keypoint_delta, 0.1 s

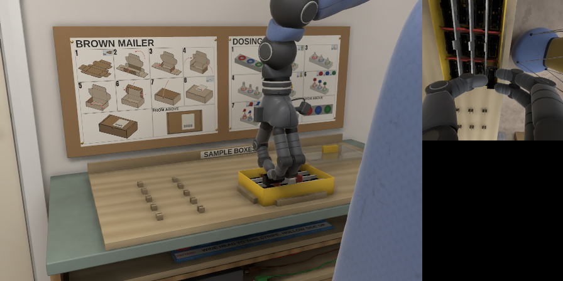R 135 283 802, 0 100 -1, 36 -1 -93, 14, tips 0 -21 159, 15 15 161, -15 15 160. Base. Camera 364, 0 25 97, 100 1 0

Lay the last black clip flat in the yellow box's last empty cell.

R499510499504500487494500513t500508496i500493497m500495497 B500500500
